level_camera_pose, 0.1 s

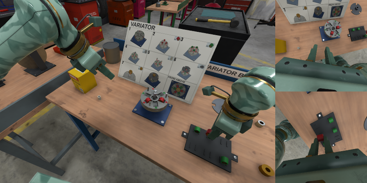R 257 388 183, -1 100 -1, 67 2 74, 19. L -102 252 335, 40 86 31, 60 1 -80, 27. Base. Camera 520, 0 72 70, 100 0 0
R564597296499600499567502574019 L474563334540586531560501420027 B500500500

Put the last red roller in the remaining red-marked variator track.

R556587307498600499580502560015
